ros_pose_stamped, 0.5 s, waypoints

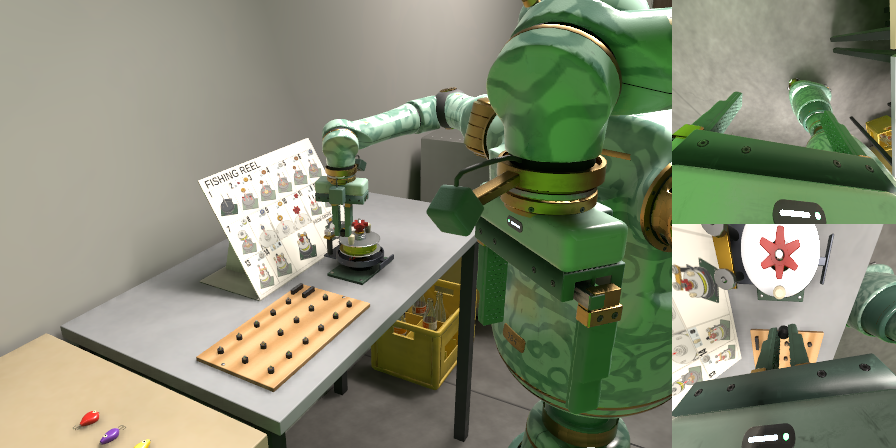R 279 -500 137, 1 1 -100, -83 56 0, 14. L 390 372 401, 0 0 -100, 0 -100 0, 110. Base. Camera 639 707 670, -25 -89 -38, -96 29 -4
right_pose: {position: {x: 0.2787, y: -0.4999, z: 0.1369}, orientation: {x: -0.468, y: 0.884, z: 0.004, w: 0.007}}
right_gripper: {position: 0.0136}
left_pose: {position: {x: 0.3904, y: 0.3718, z: 0.4005}, orientation: {x: 1.000, y: 0.000, z: 0.000, w: 0.000}}
left_gripper: {position: 0.1100}
base: {forward: 0.0000, left: 0.0000, turn_left: 0.000}

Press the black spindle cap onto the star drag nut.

right_pose: {position: {x: 0.2213, y: -0.5584, z: 0.1595}, orientation: {x: -0.461, y: 0.887, z: 0.002, w: 0.001}}
right_gripper: {position: 0.0002}
left_pose: {position: {x: 0.3903, y: 0.3719, z: 0.4007}, orientation: {x: 1.000, y: 0.000, z: 0.000, w: 0.000}}
base: {forward: 0.0000, left: -0.0001, turn_left: 0.000}
